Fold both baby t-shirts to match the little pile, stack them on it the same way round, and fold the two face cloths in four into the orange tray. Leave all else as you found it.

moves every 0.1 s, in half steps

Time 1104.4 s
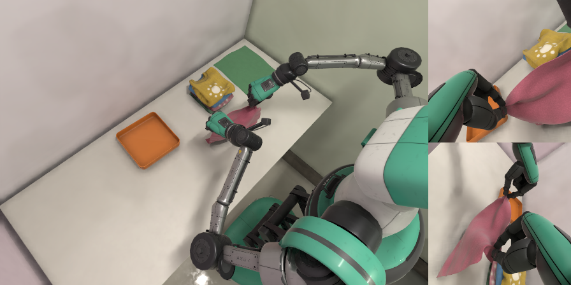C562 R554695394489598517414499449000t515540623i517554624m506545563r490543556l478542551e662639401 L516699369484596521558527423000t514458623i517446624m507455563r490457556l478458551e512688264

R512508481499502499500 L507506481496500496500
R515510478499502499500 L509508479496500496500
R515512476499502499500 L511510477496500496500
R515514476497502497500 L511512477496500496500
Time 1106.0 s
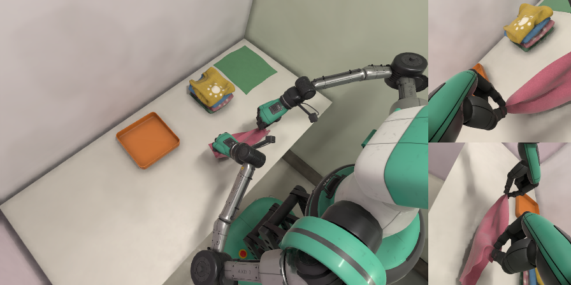C562 R565709377495600508411500454000t515540623i517554624m506545563r490543556l478542551e669641398 L526711353496600507557508418000t514458623i517446624m507455563r490457556l478458551e513690253

R508518486497502497500 L508518486494500497500
R507514487497500497500 L505516489
R504512490 L504512493497500497500
R503508494 L501506496
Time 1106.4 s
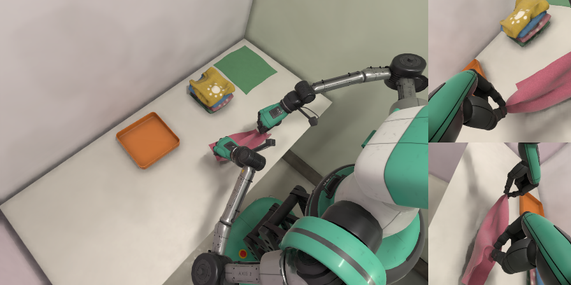C562 R566712374497600507411500454000t515540623i517554624m506545563r490543556l478542551e669642398 L527714351498600505557505418000t514458623i517446624m507455563r490457556l478458551e514691251

hold
hold
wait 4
R503500491499502499500 L501500499499504501500
R507500484496506499500 L501500499497506500500
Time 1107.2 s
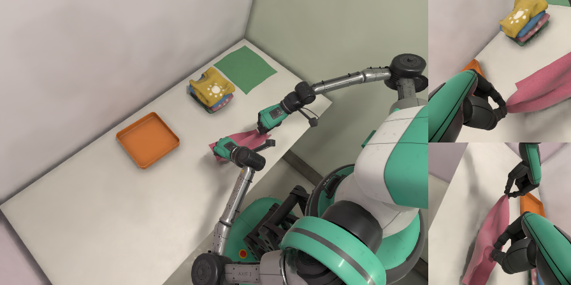C562 R567712373497600506411500455000t515540623i517554624m506545563r490543556l478542551e669642398 L527714350497600504556505417000t514458623i517446624m507455563r490457556l478458551e513690251

R512502479496508499500 L501500499496508499500
R514502477496510499500 L501502499497510497500
R514504477494510497500 L503504500497512497500
R511506483494510497500 L503508500496512499500
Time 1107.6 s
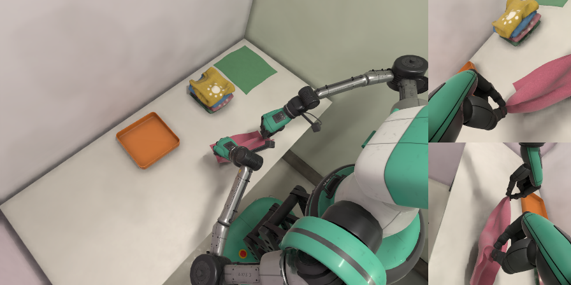C562 R570712369499600503408500461000t515540623i517554624m506545563r490543556l478542551e671643397 L527715350499600502550502413000t514458623i517446624m507455563r490457556l478458551e513690250

R507510490494510497500 L501508501496510499500
R503512497496508499500 L500512503497508497500
R499516507 L497516506499504499500
R496518516 L497520509
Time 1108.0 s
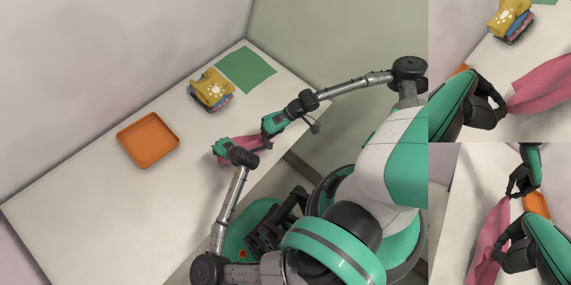C562 R570715369500600500406500465000t515540623i517554624m506545563r490543556l478542551e672643397 L527718351500600500546500411000t514458623i517446624m507455563r490457556l478458551e512689250

R493520521 L499520513
R493522521 L496522516
R493522521 L496520516
R493520519 L495518514
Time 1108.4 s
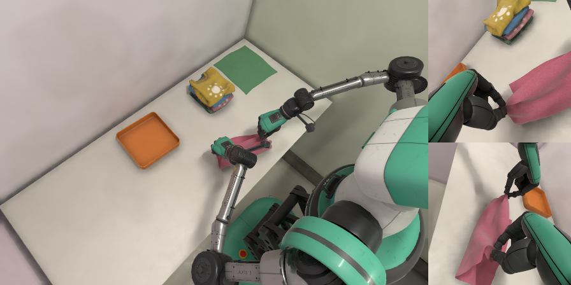C562 R569720373500600500406500465000t515540623i517554624m506545563r490543556l478542551e670645398 L526722354500600500546500411000t514458623i517446624m507455563r490457556l478458551e514691252

R493518519 L495516514
R493518519 L495516514
R493518519 L495516514
R492516520 L495514514
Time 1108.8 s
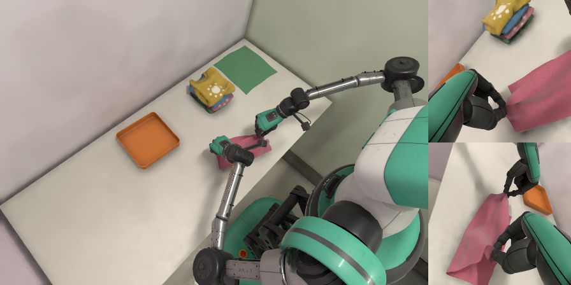C562 R567724377500600500406500465000t515540623i517554624m506545563r490543556l478542551e667646399 L525726357500600499546500411000t514458623i517446624m507455563r490457556l478458551e514691254

R492516520 L493514516
R493516519 L493516516
R493518519 L492516514
R493520519500502500500 L495516514501500501500
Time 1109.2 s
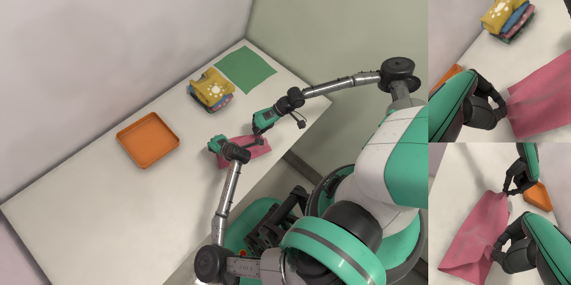C562 R565727381500600500406500465000t515540623i517554624m506545563r490543556l478542551e665647399 L523729360500600500546500411000t514458623i517446624m507455563r490457556l478458551e515692256

R495520517 L495516514e499498510
R495520517e485502505 L495518514
R495520517 L493516513
R493520516 L495518511
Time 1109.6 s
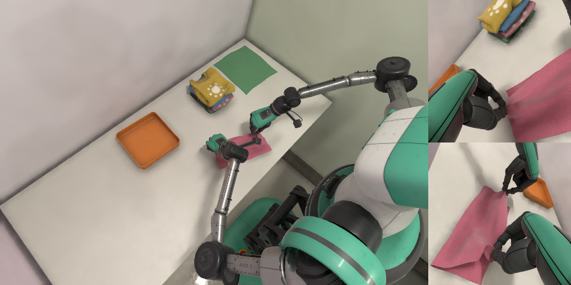C562 R564732384500600500406500466000t515540623i517554624m506545563r490543556l478542551e663648400 L522733363500600500546500411000t514458623i517446624m507455563r490457556l478458551e515692258

R495520514 L496516513
R495516514 L497514511
R496512510 L497512509
R497510506 L497510506
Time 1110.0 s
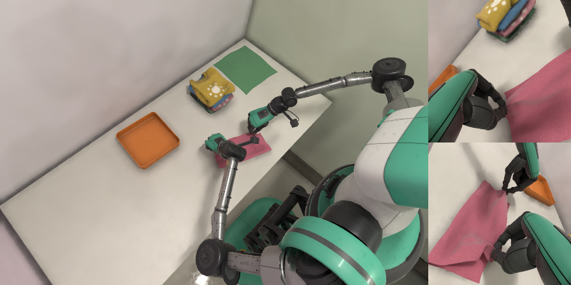C562 R563735386500600500406500465000t515540623i517554624m506545563r490543556l478542551e660649400 L521736365500600500546500411000t514458623i517446624m507455563r490457556l478458551e516693259

R499506501
hold
hold
hold
R501494499 L499496499
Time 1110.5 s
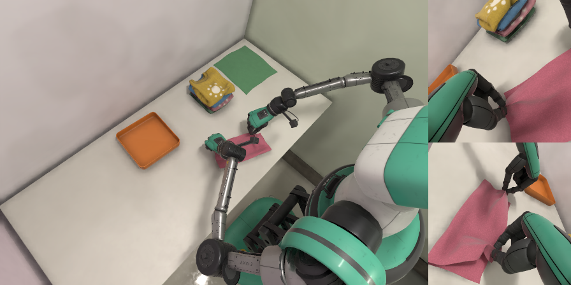C562 R563736387500600500406500465000t515540623i517554624m506545563r490543556l478542551e660650400 L521736365500600500546500411000t514458623i517446624m507455563r490457556l478458551e516693260

R503488497 L500492497500502500500
R506480494500502500500 L503486494
R507478490 L504484493500502500500
R507474487500502500500 L504482490500504500500
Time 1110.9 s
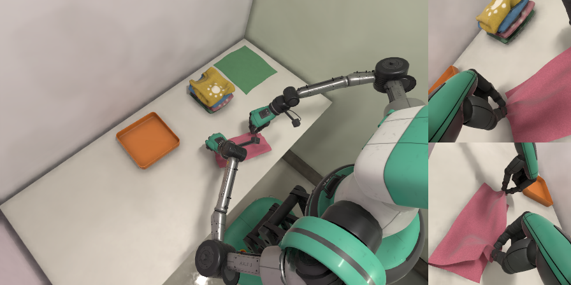C562 R564732385500600500406500466000t515540623i517554624m506545563r490543556l478542551e662648400 L522733364500600500545500411000t514458623i517446624m507455563r490457556l478458551e516692259

R507472484500502500500 L505482489499504499500
R507472484500502500500 L505480489499504499500
R508474483500502500500 L505480486500504500500
R510476481500502500500 L505480486500504500500
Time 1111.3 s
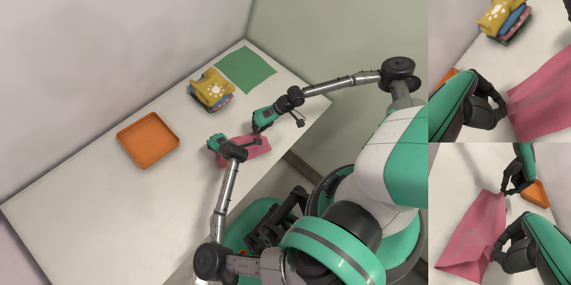C562 R565726382500600500405500468000t515540623i517554624m506545563r490543556l478542551e665647399 L523730362500600500542500409000t514458623i517446624m507455563r490457556l478458551e514691257

R508476480500504500500 L507482484500504500500
R508478480 L507482484500504500500
R508480480 L505484483499504499500
R507482479 L505484483
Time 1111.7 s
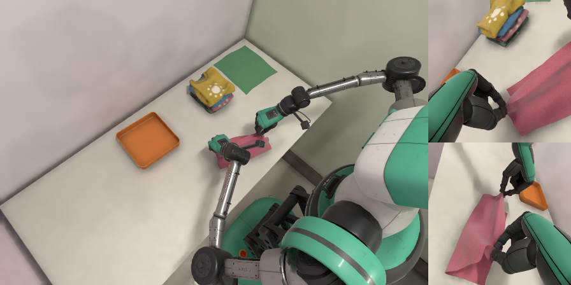C562 R567722378500600500405500470000t515540623i517554624m506545563r490543556l478542551e668645398 L524726358500600499540499408000t515458623i517446624m507455563r490457556l478458551e513690254

R508482477 L505482483
R508482474 L505480480
R509482473 L508480477
R508482472 L508482477
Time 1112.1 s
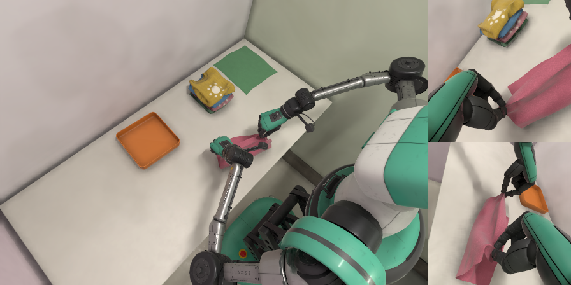C562 R569718373500600500405500470000t515540623i517554624m506545563r490543556l478542551e671645398 L526722354500600500539500408000t515458623i517446624m507455563r490457556l478458551e512689251

R508484472 L507484476
R508488472 L507486476
R508492472 L508490477
R508496472 L507496479
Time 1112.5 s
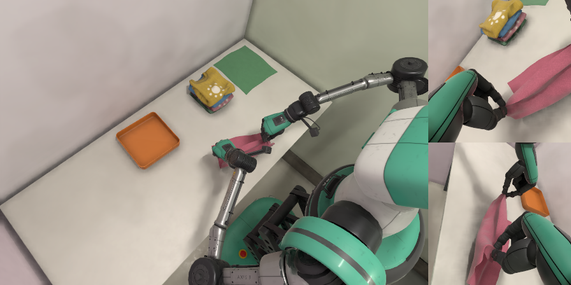C562 R571716367500600500405500470000t515540623i517554624m506545563r490543556l478542551e672644397 L527720350500600500539500408000t515458623i517446624m507455563r490457556l478458551e512689248

R508500472 L505500480
R509506470 L505504480
R509512470e496500501 L504510482
R508516472 L505512483
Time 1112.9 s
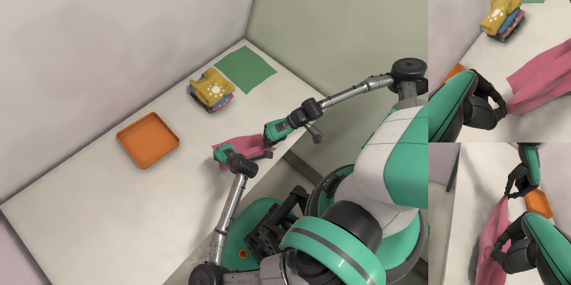C562 R573718362500600500405500470000t515540623i517554624m506545563r490543556l478542551e672645397 L529721346500600499539499408000t515458623i517446624m507455563r490457556l478458551e512688244

R505516474 L505514486
R507518479 L504514487
R507520481 L503516489
R505522486 L503516491
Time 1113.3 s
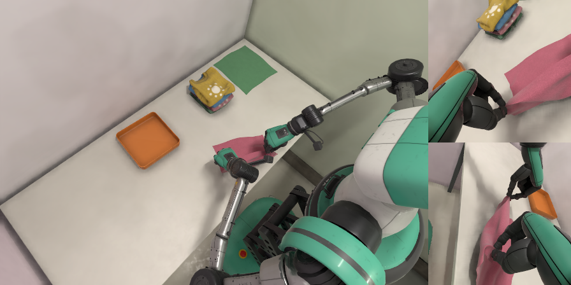C562 R574722357499600500405500470000t515540623i517554624m506545563r490543556l478542551e671646397 L529724343500600499539499408000t515458623i517446624m507455563r490457556l478458551e512689241

R504524487 L503516491
R503522491 L503514494e500496492
R501516496 L501512496e497496494
R501508499 Le499496499
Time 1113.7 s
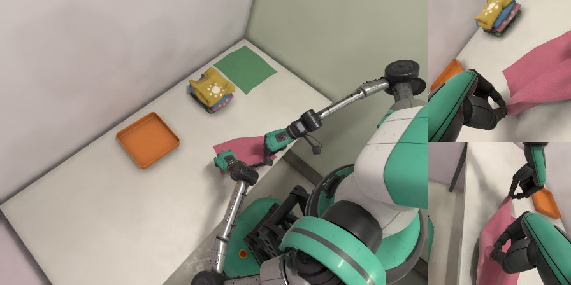C562 R575726356499600500405499470000t515540623i517554624m506545563r490543556l478542551e670648397 L530727342500600499539499408000t515458623i517446624m507455563r490457556l478458551e512688239

hold
hold
hold
hold
R499500504500502500500 L499500504
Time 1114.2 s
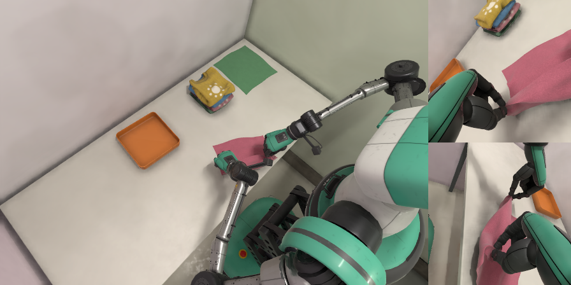C562 R575726356499600500405499470000t515540623i517554624m506545563r490543556l478542551e670648397 L530727342500600499539499408000t515458623i517446624m507455563r490457556l478458551e512688239

R496500510 L496500510500502500500
R495500514501504499500 L495500514
R493500516 L493500519501504501500
R493502519500504500500 L493500521501504501500
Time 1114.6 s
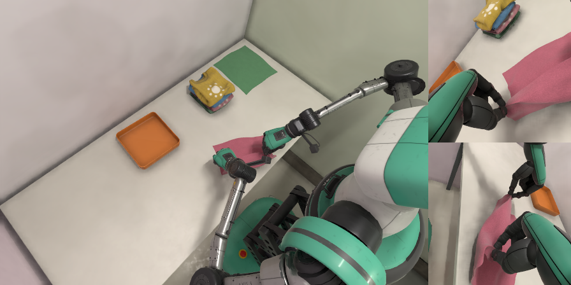C562 R573726359500600501404500472000t515540623i517554624m506545563r490543556l478542551e670648397 L528727345500600500537500407000t515458623i517446624m507455563r490457556l478458551e512688241

R493502521500506500500 L492502523501504501500
R495504523500506500500 L493504524501504499500
R493504521500504500500 L492506523501504499500
R493506521500504500500 L492504523500504500500
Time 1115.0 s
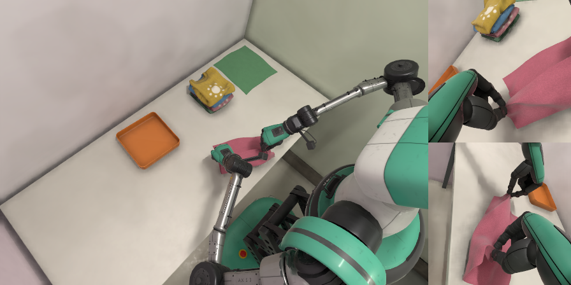C562 R572727363500600500403500475000t515540623i517554624m506545563r490543556l478542551e670648398 L527728350500600500535500406000t515458623i517446624m507455563r490457556l478458551e512689245

R493506521500504500500 L493504521501504501500
R495506523 L495506523
R495508523 L496508521
R495510523 L496508521
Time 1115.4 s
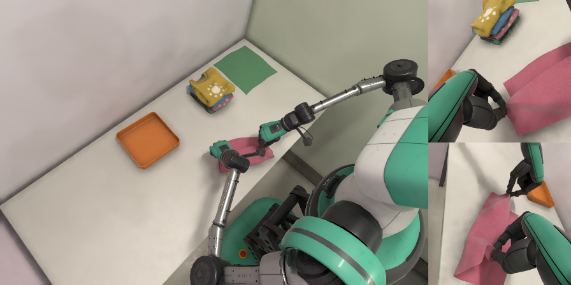C562 R571729368500600500403500477000t515540623i517554624m506545563r490543556l478542551e669648398 L526730355500600501533501406000t515458623i517446624m507455563r490457556l478458551e513690249

R496510524 L495510520
R495510523 L495510520
R496512521 L495512520
R496514521 L498512520
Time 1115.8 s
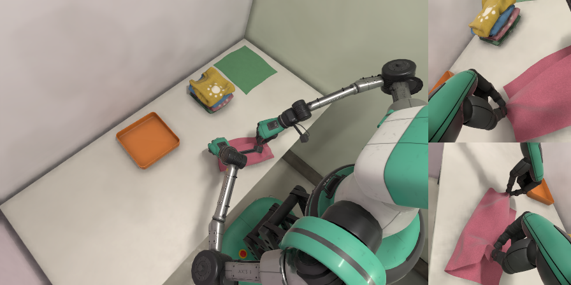C562 R570731372500600500403500477000t515540623i517554624m506545563r490543556l478542551e668648398 L524732359500600500533500406000t515458623i517446624m507455563r490457556l478458551e514691252

R496514521 L496514518
R498514520 L495514517
R496514518 L496512518
R496516518 L496512518
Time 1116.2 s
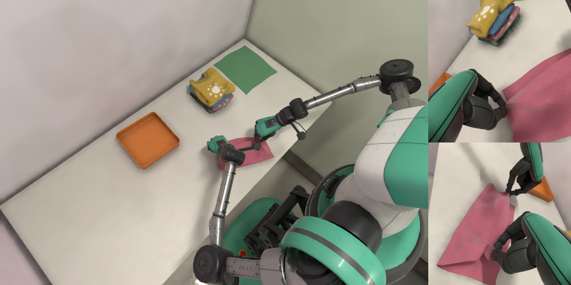C562 R569734376500600500403500477000t515540623i517554624m506545563r490543556l478542551e666649399 L524735363500600500533500406000t515458623i517446624m507455563r490457556l478458551e515691255

R496516518 L496514516
R498516517 L497514514
R497514514 L497514511
R497512509 L497510509
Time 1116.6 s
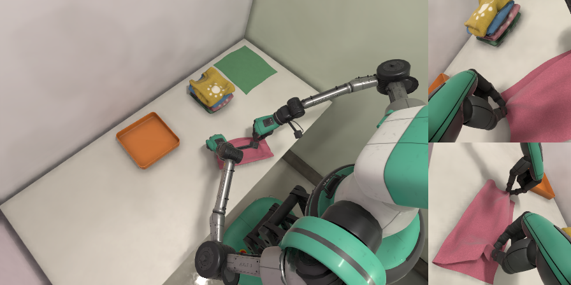C562 R568738379500600500403500477000t515540623i517554624m506545563r490543556l478542551e665650399 L523738366500600500534501406000t515458623i517446624m507455563r490457556l478458551e516692258

R499510507 L499508507
hold
hold
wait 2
R500502503 L499502501
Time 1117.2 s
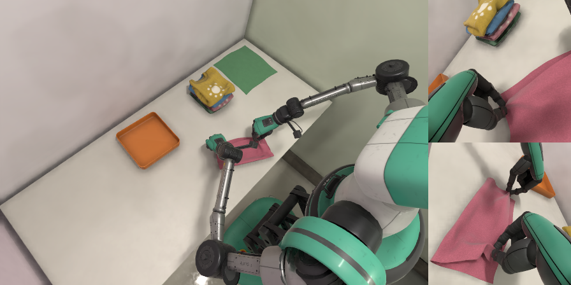C562 R568739380500600500403500477000t515540623i517554624m506545563r490543556l478542551e664650399 L523739366500600501533501406000t515458623i517446624m507455563r490457556l478458551e516692259

R501506504 L499504501
R501508504 L499504504
R501506504 L499504504
R501506504 L499504504
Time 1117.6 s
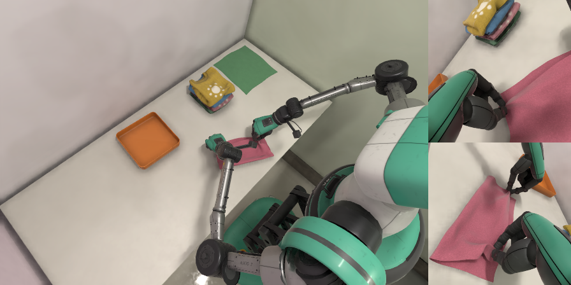C562 R568740381500600500403500477000t515540623i517554624m506545563r490543556l478542551e664650399 L522740367500600501534501406000t515458623i517446624m507455563r490457556l478458551e516693259

R503506503 L500506503
R503508503 L500506503499500499500
R501506504 L500506503
R500504503500502500500
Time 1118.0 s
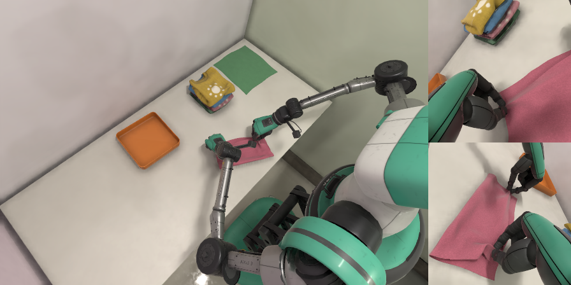C562 R568741382500600500403500477000t515541623i517554624m506545563r490543556l478542551e664651399 L522741368501600500534500406000t515458623i517446624m507455563r490457556l478458551e517693260

hold
hold
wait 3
Rt503523489i504478489m500500501l500500501 Lt504477489i505523488m500500501
Rt502510496i502490496m500500502r500498502l501498502 Lt502490495i502511495m500501504r500500503l500500501
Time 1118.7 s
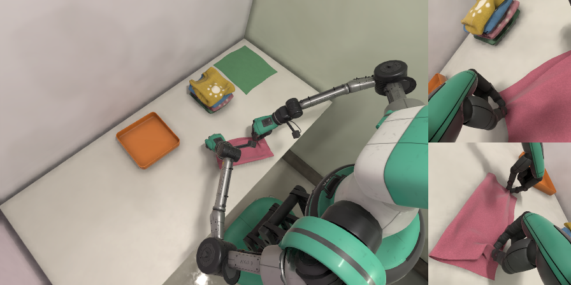C562 R568742382500600500403500477000t515540623i517554624m506545563r490543556l478541551e664651399 L522741368501600500534500406000t515458623i516446624m507455563r490457556l478458551e517693260

Rt500494501i499506501m500499507r500498507l501498505 Lt501507500i500495500m500503506r500504505l501502505
Rt500487502i498513502m500497508r500498508l501498507 Lt501515501i499488501m500501509r500503509l501503507
Rt500485502i498514502m500499509l501499506 Lt500516502i498486502m500500507l500501504
Rt500489501r500500504 Lt500511502l500500502
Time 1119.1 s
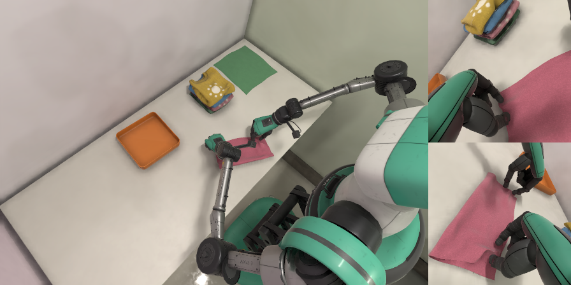C562 R568742382500600500403500477011t515528624i515566626m506542572r490540564l479539558e664651399 L522741368501600500534500406012t515472624i515434625m507457572r490460565l478460557e517693260

Rt500496500i500503500l500500502 Lt500504501i499497501m499500502l500500502
Lm499500502r500500501
Rt500501500 Lt500499500i500501500
Lm500500501
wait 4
Ri499500500
hold
R500496500 L500496500
R501490499 L500490500
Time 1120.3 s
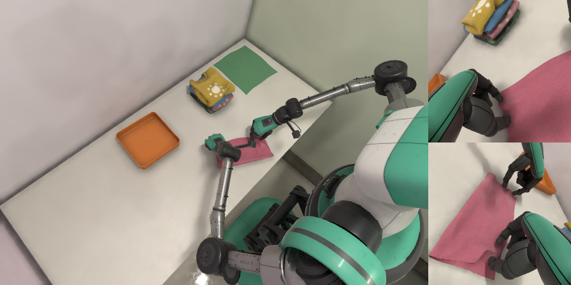C562 R568742382500600500403500477014t515527624i515567626m506543574r490540566l478539560e664651399 L522741368501600500534500406013t515473624i515433626m506457574r490460566l478461559e517693260

R501484499500498500500 L500484500
R503478500e506486500 L500478500
R503474500499500501500e511482500 L500474500500500503500
R507474498499506501500 L499474499
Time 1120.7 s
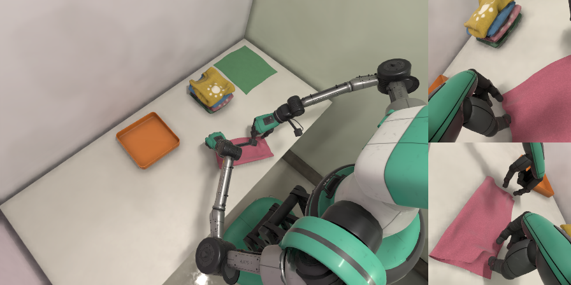C562 R569737382500600500403500477014t515527624i515567626m506543574r490540566l478539560e665648399 L522737368500600500534500406013t515473624i515433626m506457574r490460566l478461559e516692261

R510476498500510500500 L499474499
R511474500500512500500 L496474499
R514474500500514500500 L494476494
R517476500500514500500 L493476493
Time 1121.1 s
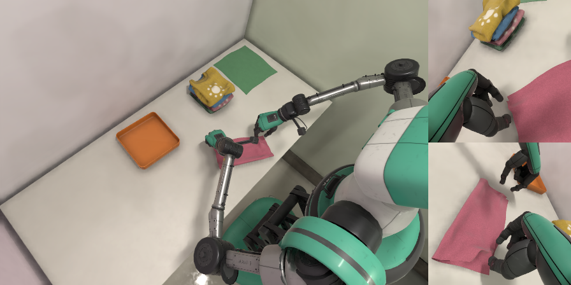C562 R571732382500600500401500485014t515527624i515567626m506543574r490540566l478539560e670647397 L521732367499600500534500406013t515473624i515433626m506457574r490460566l478461559e515691260

R520478497500514500500 L491478492e486486495
R524478498500514500500 L490478490
R527478498500514500500 L488480489
R531482497499514499500 L486482486
